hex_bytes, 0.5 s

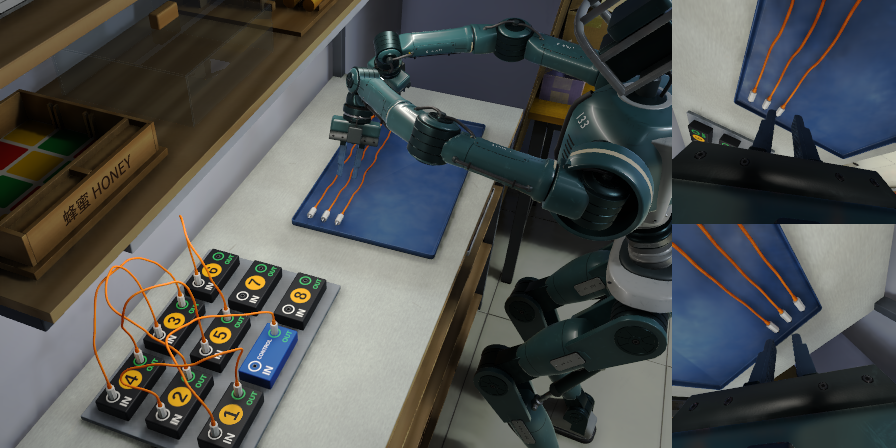R 142 964 1649, 10 89 44, -69 -26 67, 24. L 25 964 1309, -16 93 -34, 99 14 -9, 24. Base. Camera 1882, 0 65 76, 100 0 0

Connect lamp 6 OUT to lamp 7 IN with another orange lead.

7BC77A9127BC53547EC906AC7CB9A082E4C09FEC8F800800800
